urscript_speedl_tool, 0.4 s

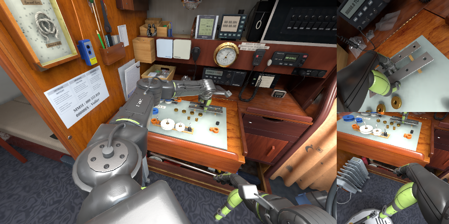R 154 467 165, -51 86 5, 29 12 95, 96, tips 15 -12 123, 21 106 124, 4 106 125, -13 107 122, -28 104 102. L 228 501 659, 0 100 0, -30 0 -95, 21, tips 16 -28 124, 24 -64 125, 7 -64 125, -10 -43 56, -22 -42 51. Base. Head 59 38. Camera 530, 0 62 78, 100 0 0

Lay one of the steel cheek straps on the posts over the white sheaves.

speedl(in_tool([0.000, 0.000, 0.000, 0.00, 0.00, 0.00]), a=5) # right
rq_move(0) # right
set_thumb([0.000, 0.000, 0.000]) # right
set_index([0.000, 0.000, 0.000]) # right
set_middle([0.000, 0.000, 0.000]) # right
set_ring([0.000, 0.000, 0.000]) # right
set_little([0.000, 0.000, 0.000]) # right
speedl(in_tool([-0.066, 0.086, -0.122, 0.00, 0.00, 0.00]), a=5) # left
rq_move(238) # left
set_thumb([0.000, 0.000, 0.000]) # left
set_index([0.000, 0.000, 0.000]) # left
set_middle([0.000, 0.000, 0.000]) # left
set_ring([0.000, 0.000, 0.000]) # left
set_little([0.000, 0.000, 0.000]) # left
set_base([0.000, 0.000, 0.000])
set_head([0.00, 0.00])
